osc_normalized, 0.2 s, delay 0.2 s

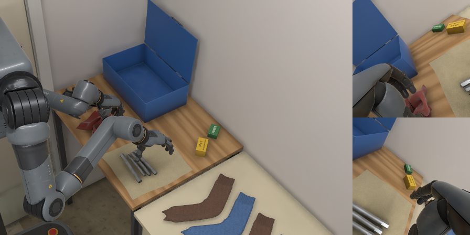R 474 -190 948, 0 -1 -100, 100 3 0, 96, tips 17 -13 122, 29 106 123, 6 107 125, -18 107 121. L 440 50 921, -1 0 -100, -98 -22 1, 39, tips 17 -19 123, 26 -73 124, 6 -75 124, -15 -75 121. Base. Camera -135 -1134 2242, 43 57 -70, 84 -54 7

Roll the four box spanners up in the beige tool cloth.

[-0.016, 0.165, -0.166, 0.000, 0.000, 0.000, -1.00, 0.000, 0.000, 0.000, 0.000, 0.000, 0.000, 0.000, 0.000, 0.000, 0.000, 0.000, 0.000, 0.013, 0.088, 0.023, 0.004, -0.004, 0.062, 0.16, 0.000, 0.000, 0.000, 0.000, 0.000, 0.000, 0.000, 0.000, 0.000, 0.000, 0.000, 0.000, 0.000, 0.000, 0.000]
